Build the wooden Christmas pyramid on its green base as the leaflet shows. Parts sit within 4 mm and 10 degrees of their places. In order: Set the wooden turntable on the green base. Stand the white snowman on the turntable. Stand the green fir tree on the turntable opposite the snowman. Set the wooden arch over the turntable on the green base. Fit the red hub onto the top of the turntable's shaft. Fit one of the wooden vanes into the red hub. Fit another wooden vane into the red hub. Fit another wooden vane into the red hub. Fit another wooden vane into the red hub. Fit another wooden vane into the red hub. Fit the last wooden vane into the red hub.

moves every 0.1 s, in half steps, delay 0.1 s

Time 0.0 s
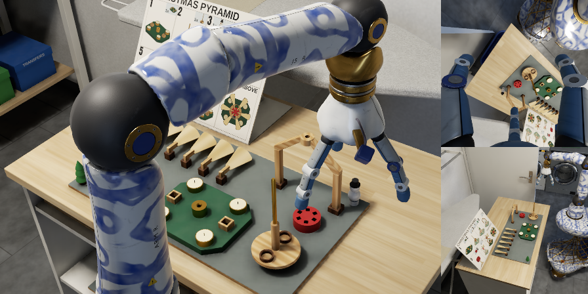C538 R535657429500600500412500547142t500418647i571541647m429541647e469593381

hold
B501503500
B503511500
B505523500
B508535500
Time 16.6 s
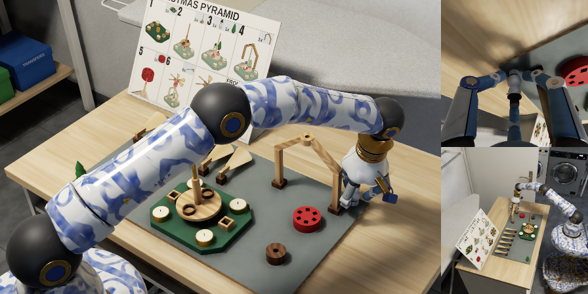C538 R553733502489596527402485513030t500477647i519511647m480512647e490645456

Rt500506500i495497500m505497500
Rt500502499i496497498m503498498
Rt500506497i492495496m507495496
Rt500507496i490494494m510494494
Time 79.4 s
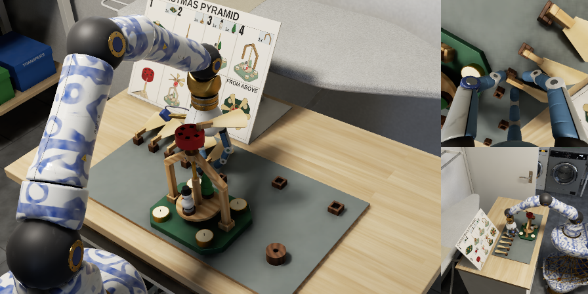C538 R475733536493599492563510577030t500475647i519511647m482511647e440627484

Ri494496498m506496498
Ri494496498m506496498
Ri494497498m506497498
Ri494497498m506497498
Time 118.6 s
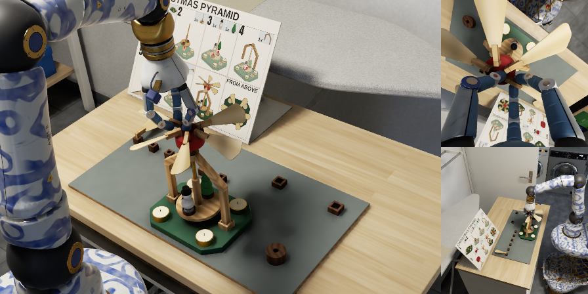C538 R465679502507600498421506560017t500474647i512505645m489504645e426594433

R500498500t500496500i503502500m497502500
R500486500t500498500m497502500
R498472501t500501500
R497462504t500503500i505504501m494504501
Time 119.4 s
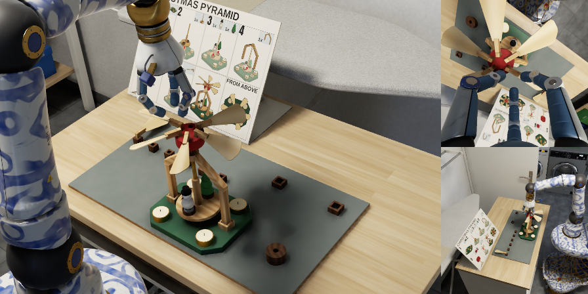C538 R462671507507600498425507566031t500475647i520511646m480510646e427595437

R463508581498558501500i501501500
R464510582500564500500
R463514581500564500500
R463522578500562500500
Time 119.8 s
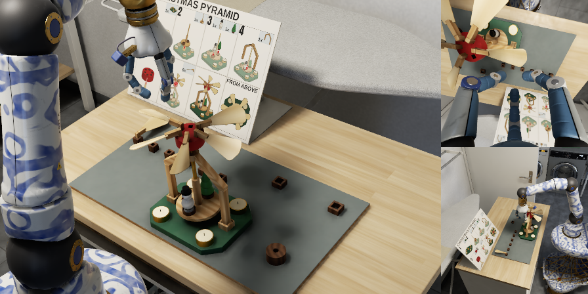C538 R455673524505600494458508590033t500475647i521512646m479512646e428600453

R465530577500562500500
R468540573500564500500
R469548568500564500500
R472554564501564502500
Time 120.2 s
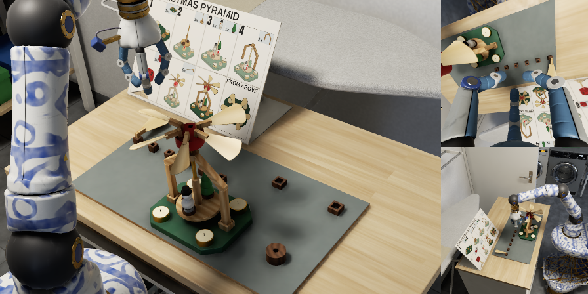C538 R447680540501600491502509600033t500475647i521512646m479512646e427609469

R474560560501564502500
R475564558501564502500
R476568555501560502500e486550553
R476576555501548502500
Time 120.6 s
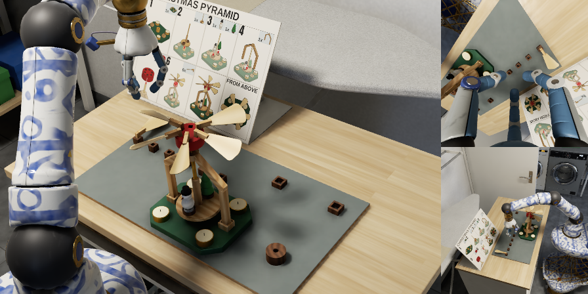C538 R441693552496599490546511588033t500475647i521512646m479512646e425620481

R475586558503532501500
R476594555503516501500
R478596551
R483588539
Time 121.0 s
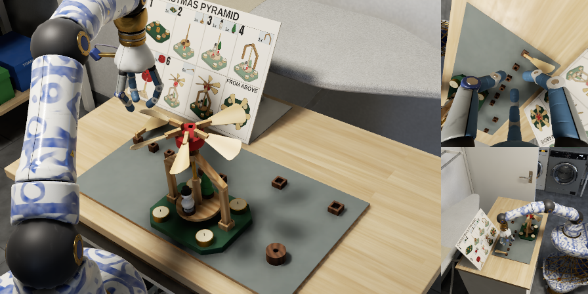C538 R436711564493599491562511577033t500475647i521512646m479512646e424635492

R489578529
R494556517
R498536508
R501516502
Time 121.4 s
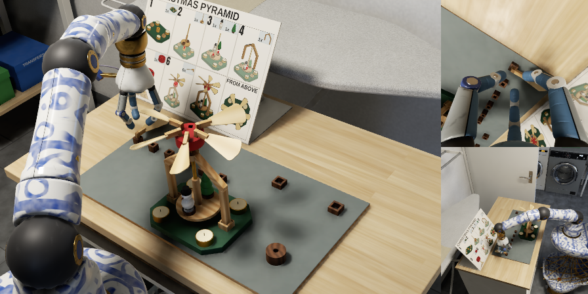C538 R433725569493599492562511578033t500475647i521512646m479512646e424644497

hold
hold
R500498500
hold
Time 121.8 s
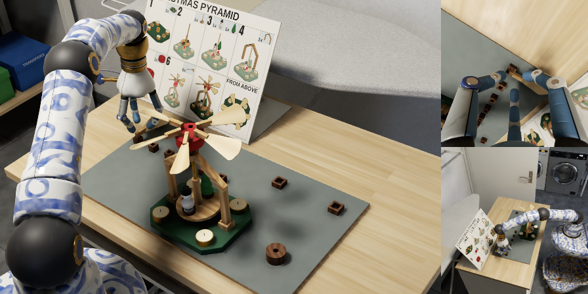C538 R433727569493599492562510578033t500475647i521512646m479512646e424644497

hold
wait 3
R499514498499502498500
R499526498499504498500
R500532500
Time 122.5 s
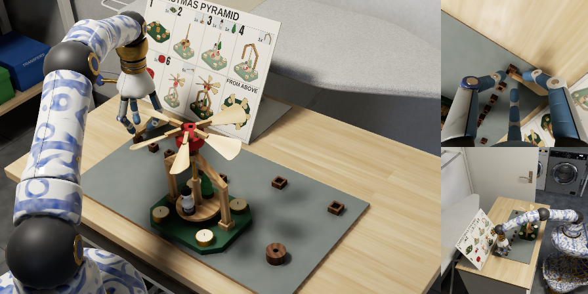C538 R433729569494599492563510577033t500475647i521512646m479512646e424645497

R502526499
R502516499
hold
hold
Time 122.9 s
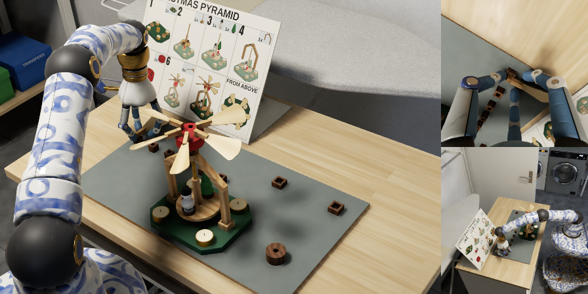C538 R433733569494599492564510577033t500475647i521512646m479512646e424646498

hold
Ri496498501m504498501
Ri495497500m504497500
Rm505497500
Ri494496498m506496498
Ri494496498m506497498
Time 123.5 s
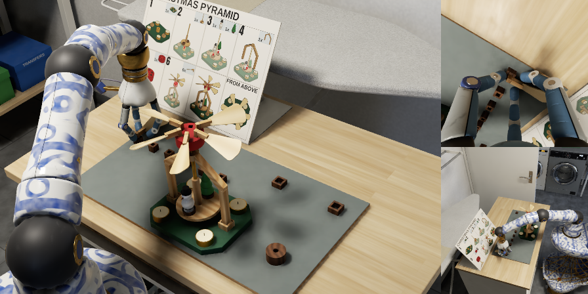C538 R433733569494599492564510577026t500475647i516509646m484509646e424646498

Ri494497498m506497498
Ri494497498m506497498
Ri494497498m505497498
Ri494497498m505497499
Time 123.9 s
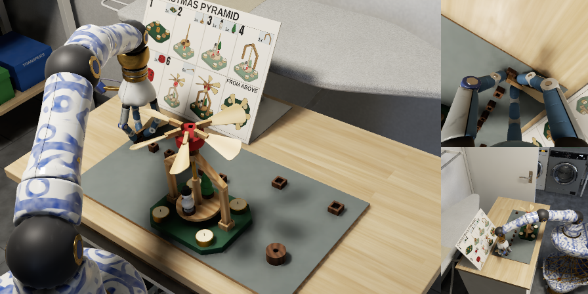C538 R433733569494599492564510577017t500475647i511506645m489506644e424646498

Rm505498499
hold
hold
R501500502
R501496502
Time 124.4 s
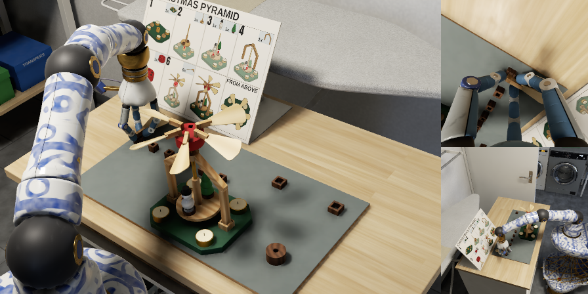C538 R433733569494599492564510577016t500475647i511506645m490504645e424646498

R501486502
R501472502
R502458499
R503446496
